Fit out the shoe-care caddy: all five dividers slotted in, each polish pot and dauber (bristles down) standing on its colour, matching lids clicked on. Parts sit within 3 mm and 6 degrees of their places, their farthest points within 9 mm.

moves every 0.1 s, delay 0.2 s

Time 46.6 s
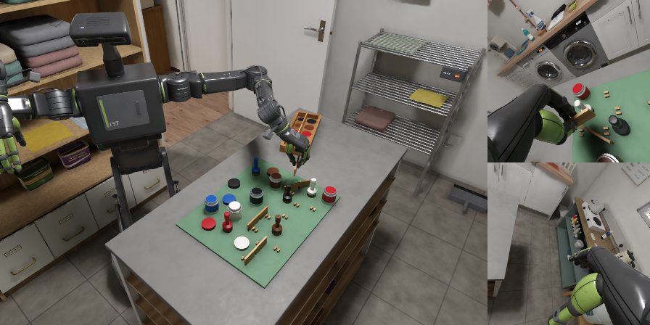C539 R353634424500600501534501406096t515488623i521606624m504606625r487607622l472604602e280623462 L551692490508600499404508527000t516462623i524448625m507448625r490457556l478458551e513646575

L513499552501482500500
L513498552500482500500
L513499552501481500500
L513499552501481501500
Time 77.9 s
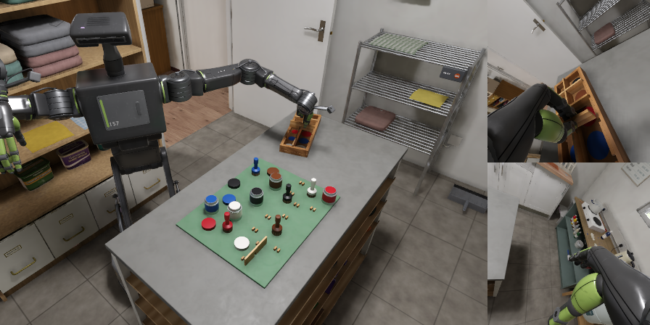C539 R353634424500600501534501406096t515488623i521606624m504606625r487607622l472604602e280623462 L574707579495599513473512404000t515461624i524448626m507446625r490457556l478458551e506647591

L496503499502501500500
L497506500502501500500
L499507500
L499506500
L499505500
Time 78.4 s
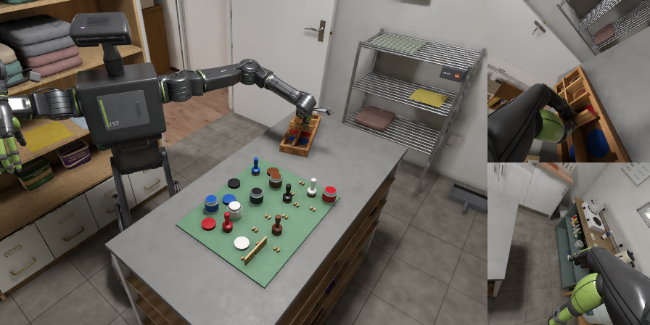C539 R353634424500600501534501406096t515488623i521606624m504606625r487607622l472604602e280623462 L573709579495599516472514405000t515461624i524448626m507446625r490457556l478458551e507647591

L501503499
L502502499500500499500
L501502499499500496500
L498503500498500493500
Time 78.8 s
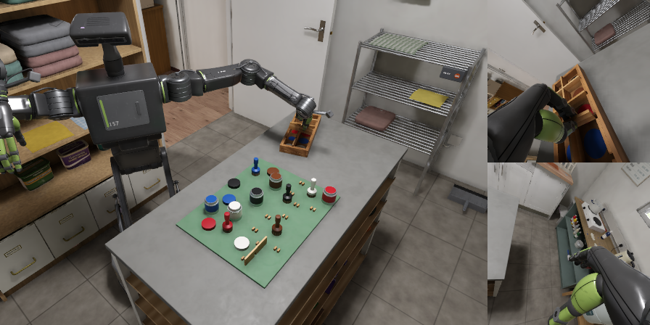C539 R353634424500600501534501406096t515488623i521606624m504606625r487607622l472604602e280623462 L573711579495599516472514405000t515461624i524448626m506447625r490457556l478458551e507647590

L497504501497500494500t508464480m498519488
L497504501498500496500
L498502500499500497500
hold
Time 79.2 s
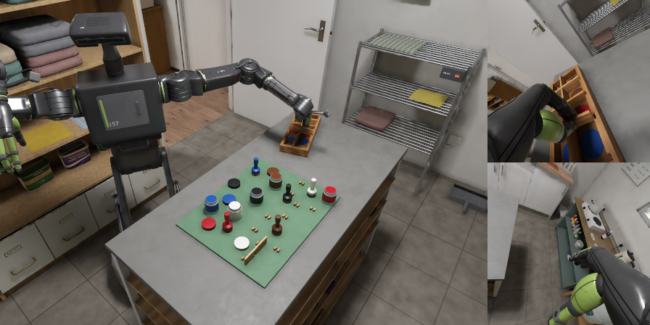C539 R353634424500600501534501406096t515488623i521606624m504606625r487607622l472604602e280623462 L573712579502599514473514405000t515461624i524448626m506446625r490457556l478458551e506647592

hold
hold
L499503500498500497500
L498505501497499494500
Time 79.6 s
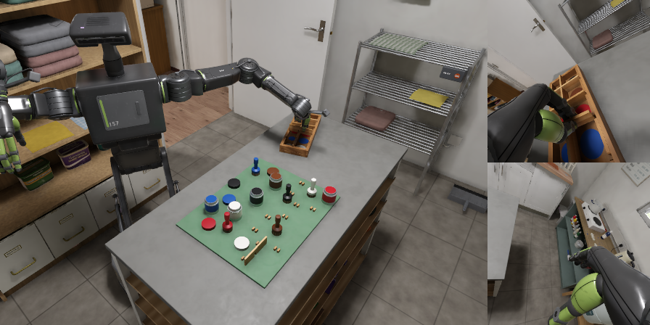C539 R353634424500600501534501406096t515488623i521606624m504606625r487607622l472604602e280623462 L573712579504599513473514405000t515461624i524448626m506446625r490457556l478458551e505647593

L497507501496499494500
L498509500498499497500
L499509500
L499509500500500501500
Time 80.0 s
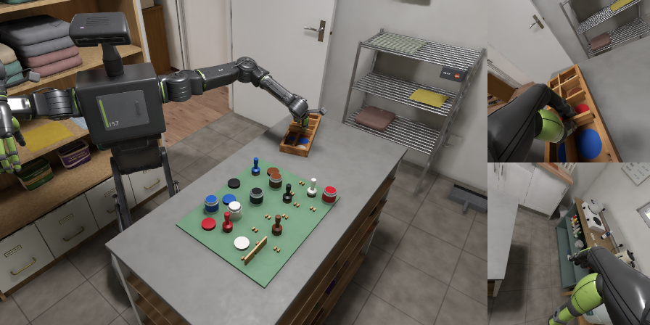C539 R353634424500600501534501406096t515488623i521606624m504606625r487607622l472604602e280623462 L573714579512599509475512404000t515461624i524448626m506446624r490457556l478458551e504647596

L499511500
L499513500500500502500t505464480m498517490
L499513501
L499511501
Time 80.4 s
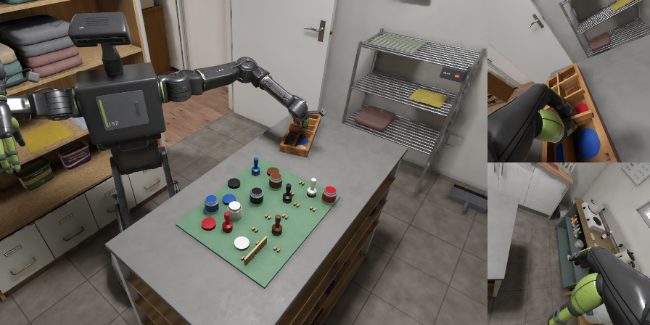C539 R352634424500600501534501406096t515488623i521606624m504606625r487607622l472604602e280623462 L573715579511599509475512404000t516461624i524448626m506446625r490457556l478458551e504647595

L499511500
L500510500501500502500e501504496
hold
hold
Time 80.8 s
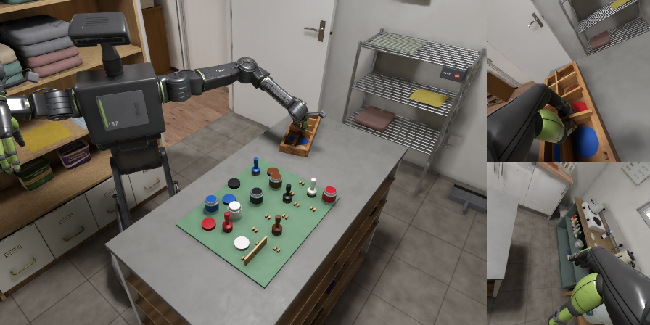C539 R352634424500600501534501406096t515488623i521606624m504606625r487607622l472604602e280623462 L573717579511599510475512404000t515460624i524448626m508446624r490457556l478458551e504647594

hold
L499503500t502481493i497511496m498509496
L499499500t500501500i500501500m500501500
L499498500t500502500i500498500m500498500
L499495500t500504500i500496500m500496500
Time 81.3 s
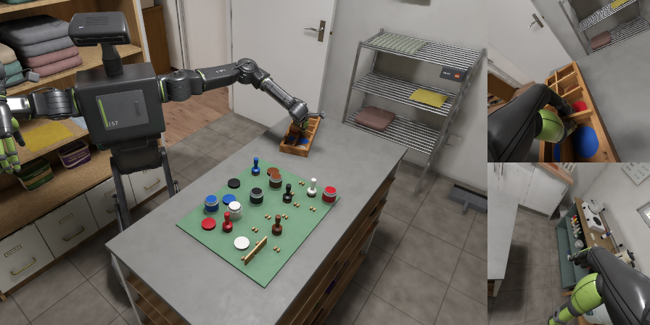C539 R352634424500600501534501406096t515488623i521606624m504606625r487607622l472604602e280623462 L573717579510599510475512404000t515460624i524447626m508445625r490457556l478458551e504648594

L499483499t500509499i500486499m501490499r500501502l500501501
L498473499t500511500i500483500m499490500r500503503l501502505
L498479500t500507500i500491499m498493500r500502506l500501503
L499492501m498498501r500501504l501502506
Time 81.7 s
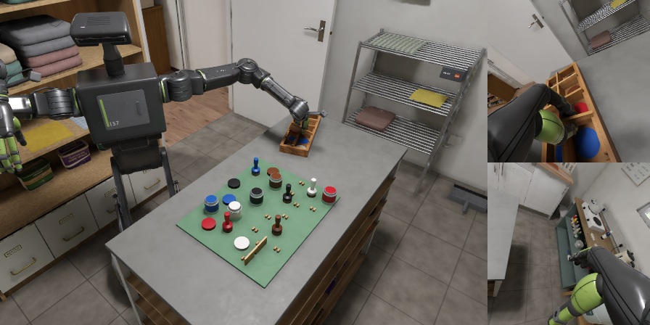C539 R353634424500600501534501406096t515488623i521606624m504606625r487607622l472604602e280623462 L573714579509599510475512404009t515465624i524443626m509441625r490458556l478458551e504648595

Li500503499r500500503
Lt500499501r500500502
Lm499500500r500500502l500500502
Lr500500502
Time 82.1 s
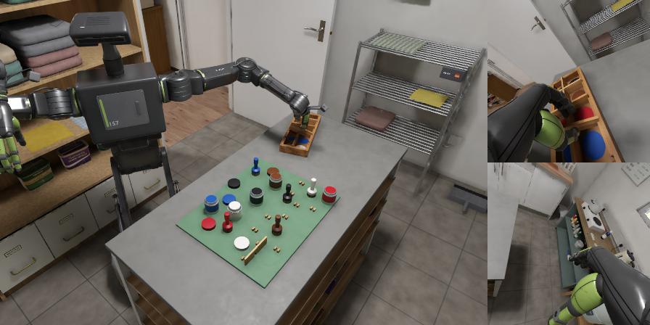C539 R353634424500600501534501406096t515488623i521606624m504606625r487607622l472604602e280622462 L573709579509599510475512404024t515473624i524433625m507434625r490460562l479461557e503647596

L499497500t500495500i500504500m499505500r500500503
L499495500t500494500m500505500
L493495502499503502500t500494500i500504500m500505500
L484496506498508507500t500495500i500504500m500505500
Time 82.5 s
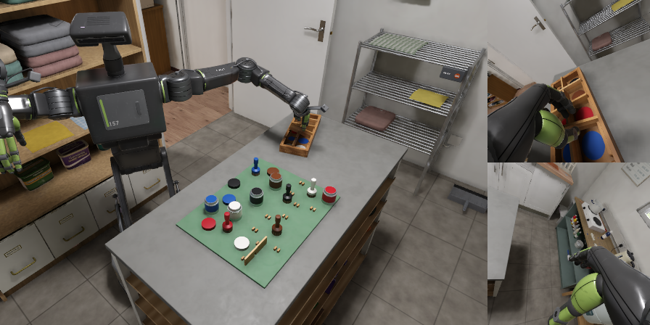C539 R353634424500600501534501406096t515488623i521606624m504606625r487607622l472604602e280623462 L573709579509599510475512404021t515471625i524435625m506435625r490460565l478461559e503647596

L482497508498509508500t500495500i500504500m500505500
Lt500495500i500504500m500505500
L497499501t500495500i500505500m500505500
Lt500494500i500505500m500505500
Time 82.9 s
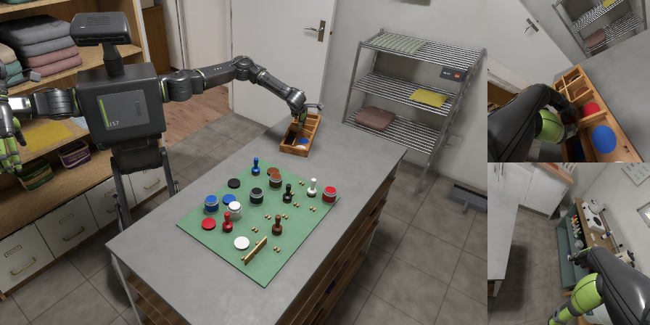C539 R353634424500600501534501406096t515488623i521606624m504606625r487607622l472604602e280623462 L568708581502600508466508406008t515464625i524440625m506442626r490460566l478461559e499647602

Li500505500m500505500
Li500505500
Lt501493497i499503499m500503498r500500499
Lr500499498l501500499
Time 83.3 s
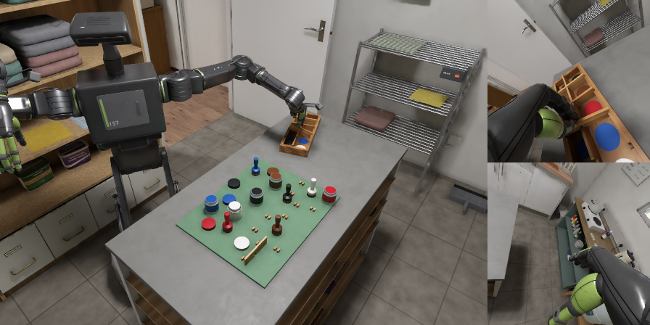C539 R353634424500600501534501406096t515488623i521606624m504606625r487607622l472604602e280622462 L567708581502600507465507407000t515458625i524446625m506448626r490460566l478461559e499647602

Lt500491497i499503499m500505498r500500497l501500498
Li499503499r500500497
Lr500500498l500500498
L499500499
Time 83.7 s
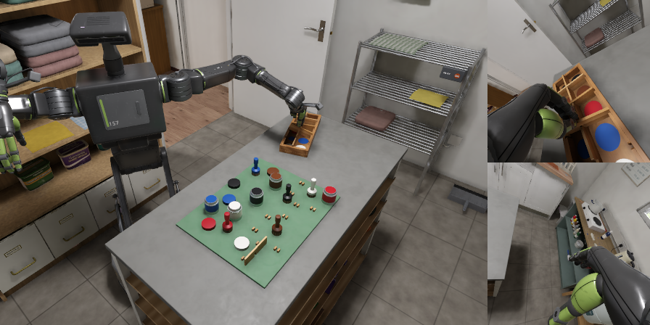C539 R353634424500600501534501406096t515488623i521606624m504606625r487607622l472604602e280622462 L567708581502600507465507407000t515456624i524447625m507449625r490460564l479461558e499647602

L499503499
L499505499
L499506500
L499509500
L499511500
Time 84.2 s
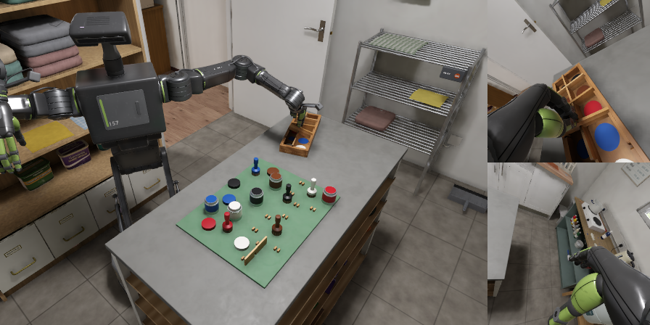C539 R353634424500600501534501406096t515488623i521606624m504606625r487607622l472604602e280622462 L567708581502600507465508407000t515456624i523447625m507449626r490460562l479461556e499647602

L500513500
L501515500
L502516500
L504502500
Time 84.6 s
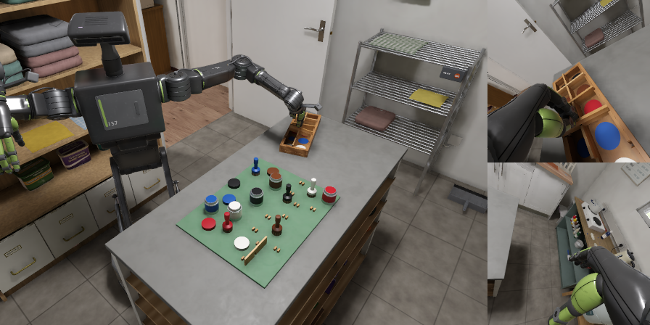C539 R352634424500600501534501406096t515488623i521606624m504606625r487607622l472604602e280622462 L567709581502600508465508407000t514454624i523447626m507447626r490460562l479461556e499647602

Lm499507497
hold
L499503499
hold
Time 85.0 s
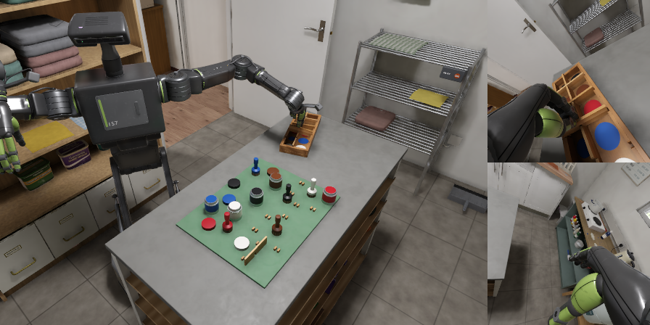C539 R353634424500600501534501406096t515488623i521606624m504606625r487607622l472604602e280622462 L567709581502600507465508407000t514455624i523447625m507448626r490460562l479461556e499647602

L499503500
hold
L500500500
L500495500
L499491500
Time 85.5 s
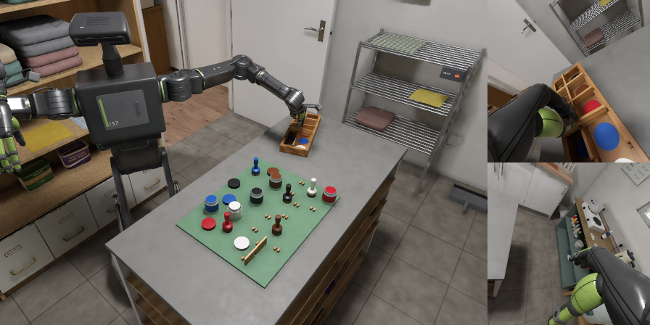C539 R353634424500600501534501406096t515488623i521606624m504606625r487607622l472604602e280622462 L567709581502600507465508407000t515455624i523447625m506448626r490460562l479461556e499647602

L499488500t501494498
L499490500t501493497
Lt501492497i499504498
Lt501490496i499505498m499506497
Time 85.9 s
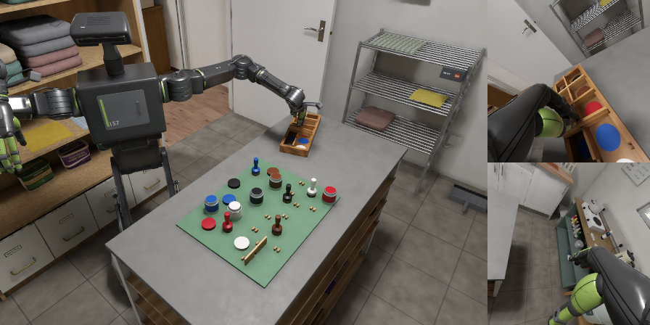C539 R353634424500600501534501406096t515488623i521606624m504606625r487607622l472604602e280623462 L568706581502600507465507407000t515455624i523447625m506448626r490460562l479461556e499646602

Lt501489496i499506498m499507496r500499499
Lt501488495i499506498l500499499
L502499498500500501500t501491496i499504498m500504497
L505500496501500503500t500503499i500496500m501496499r500500502l500500501
L508501495502500504500t500515501i501490500m501487500r500501503l501501503
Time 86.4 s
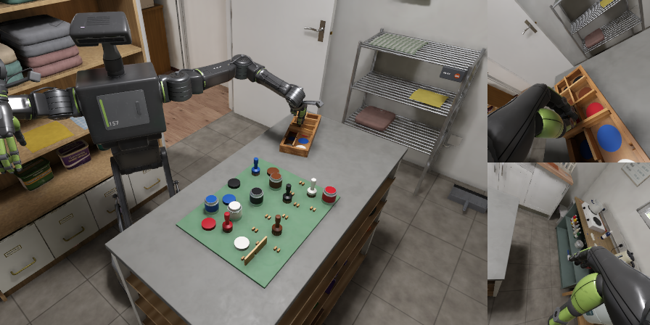C539 R353634424500600501534501406096t515488623i521606624m504606625r487607622l472604602e280622462 L567705581502600507465507407000t515455624i524448625m506449625r490459562l479460556e499646602

L510502495502500505500t500518501i502487501m500485501r500502503
L510502496502501504500t500515501i500489500m500489500r500500502l500500502
L508501497502501503500m500495500r500500502
L504500498501500502500i499498500l500500501
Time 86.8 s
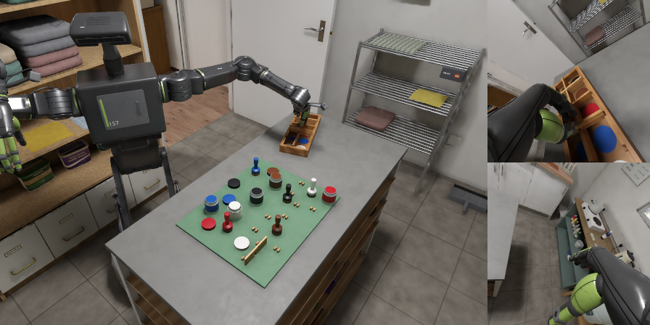C539 R353634424500600501534501406096t515488623i521606624m504606625r487607622l472604602e280622462 L571706580496599509464507407012t515466624i524440625m507439625r490460564l479461558e503646597

hold
hold
hold
hold
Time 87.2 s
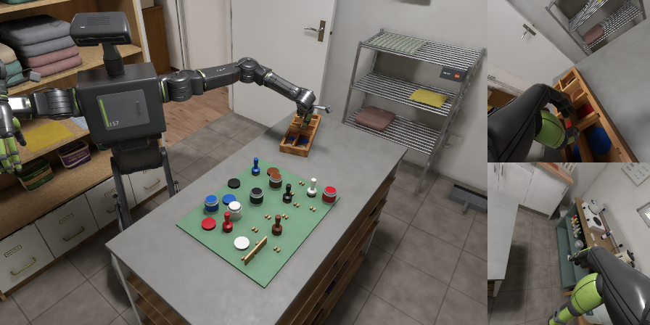C539 R353634424500600501534501406096t515488623i521606624m504606625r487607622l472604602e280623462 L573707579492599511463508407024t515473624i524434625m507434625r490460566l479461559e505646593

L500507500t500495500i500506500m500505500
L500514500499500500500
L500514500t500495500i500506500m500505500
L499510499t500496500i500506500m500505500
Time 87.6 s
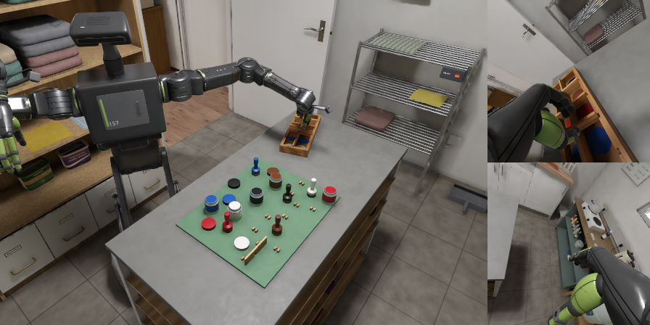C539 R353634424500600501534501406096t515488623i521606624m504606625r487607622l472604602e280623462 L573708579492599511463507407023t515472624i524435626m507435625r490460566l479461559e505646593

L499505499t500496500i500506500m500505500
Lt500496500i500506500m500505500
Lt500496500i500507500m500505500
Lt499496500m500505500
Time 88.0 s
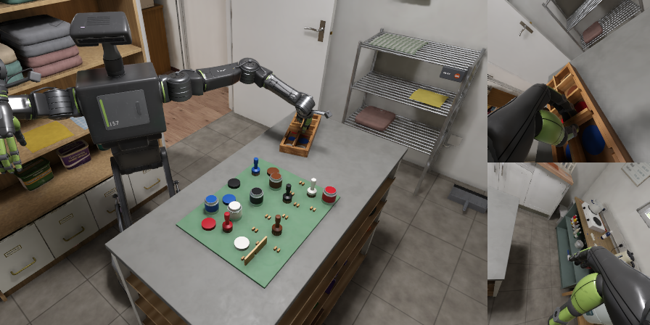C539 R353634424500600501534501406096t515488623i521606624m504606625r487607622l472604602e280623462 L573713579492599510463507407009t515466624i524443626m507441625r490460566l479461559e506646592

Lt499496500i499501499m500505500
Lt500493497i498507497m499503498
Lt503478491i496513494m499509494r500500497l500500498
Lt505465482i495519491m498515490
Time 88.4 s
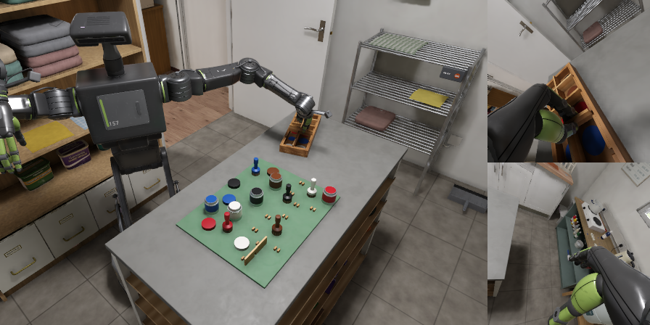C539 R353634424500600501534501406096t515488623i521606624m504606625r487607622l472604602e280623462 L574713579492599510463507407003t515464625i525446627m507446626r490460566l479461559e506646592

Lt506462479i495519491m499515491l501500497
Lt506461479i495520491m498515492r500500497l501499497
Li494521490
Lt506463480m499516491r500500497l500500498
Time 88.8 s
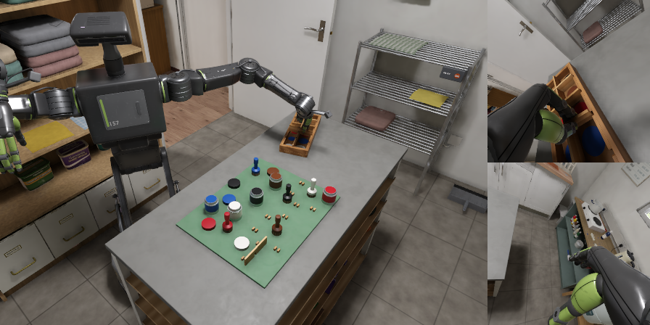C539 R353634424500600501534501406096t515488623i521606624m504606625r487607622l472604602e280623462 L574713579492599510464507407000t515462624i524448626m507448624r490460563l479461557e506646592

Lr500500497l500500498
hold
L499498500500500499500r500499497l500499498
L499496499500500498500
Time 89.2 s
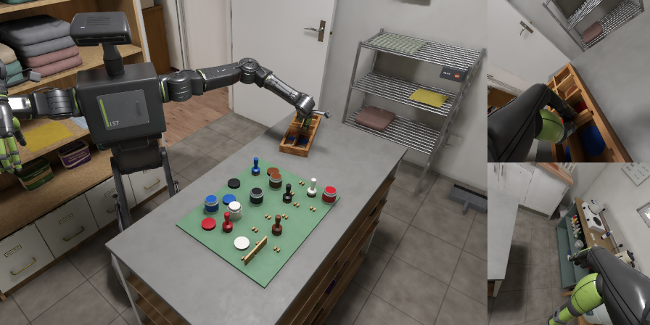C539 R353634424500600501534501406096t515488623i521606624m504606625r487607622l472604602e280623462 L573713579492599510464507407000t515462624i524448626m507448625r491460560l479460554e506646592

L499493499500501496500
L500494499r499499499l500499498
L501496499500500498500
L500498500499500496500
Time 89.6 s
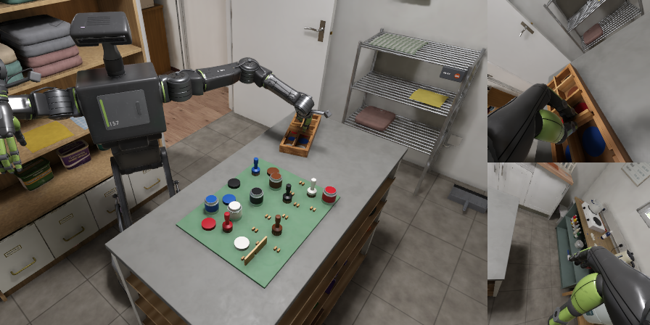C539 R353634424500600501534501406096t515488623i521606624m504606625r487607622l472604602e280623462 L574713579495599510463508407000t515462624i524448626m508448625r491459558l479459553e505646593

L497500501498500494500r500499499
L496501501498500494500
L496502501498500496500
hold
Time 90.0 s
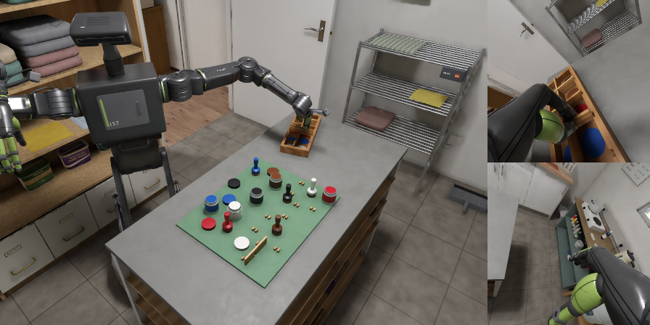C539 R353634424500600501534501406096t515488623i521606624m504606625r487607622l472604602e280623462 L574712578501600509464509407000t516462624i524448626m508448624r490458557l478459551e504646595

hold
hold
L498502500500500498500
L498504500499501495500
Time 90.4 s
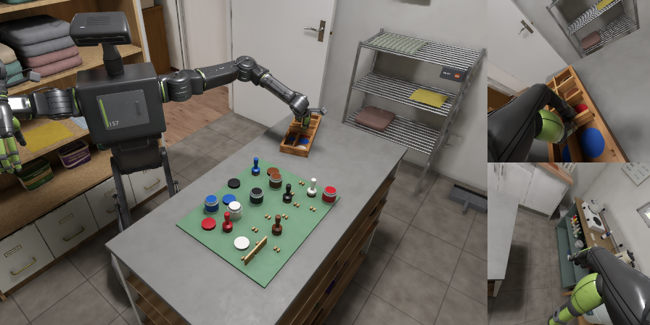C539 R353634424500600501534501406096t515488623i521606624m504606625r487607622l472604602e280622462 L574713579505600507464508407000t516462624i524448626m508448624r490458556l478458551e503646597

L497506500498501495500
L498507501
L499508501
L499509500
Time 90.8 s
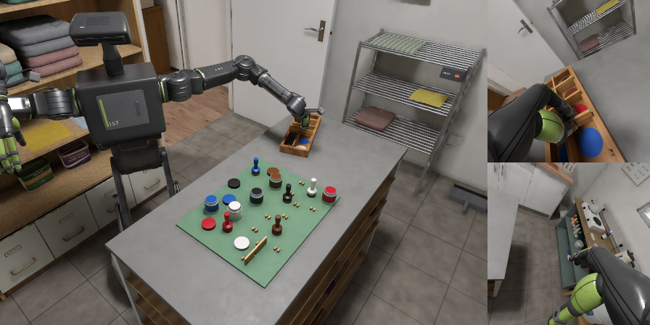C539 R353634424500600501534501406096t515488623i521606624m504606625r487607622l472604602e280622462 L573714578511599505464509407000t516462624i524448626m508448624r490458556l478458551e502646598

L498509500501500501500
L499508500
L499509501500500502500
L499509500
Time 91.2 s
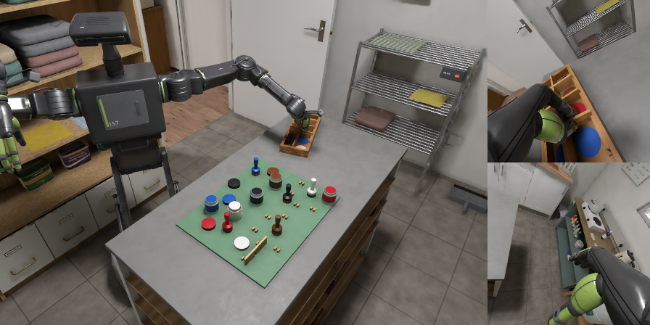C539 R353634424500600501534501406096t515488623i521606624m504606625r487607622l472604602e280622462 L574716578510599506464509407000t516462624i524448626m508448624r490458556l478458551e502646598

L499508500
L500508500
hold
hold
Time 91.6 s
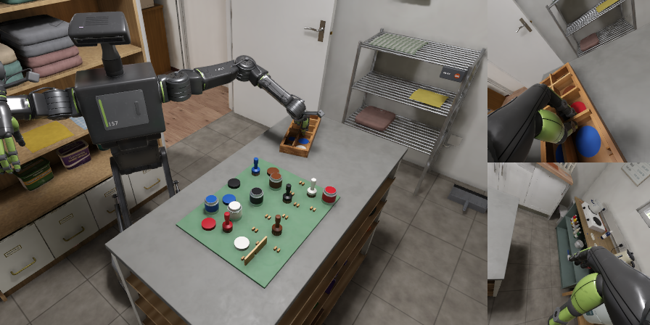C539 R352634424500600501534501406096t515488623i521606624m504606625r487607622l472604602e280622462 L573717579510599506464509407000t516462624i524448626m508448625r490458556l478458551e503646597

L500503500t503473488i496515494m498511494
L499499500t501492497i499504498m499503498e499502501
L499499499t500501500i499499500m500499500e499503501
L500497499t499503500i497496501m499497500e500502500
L499492499t499504500i499495500m500494500e500499501
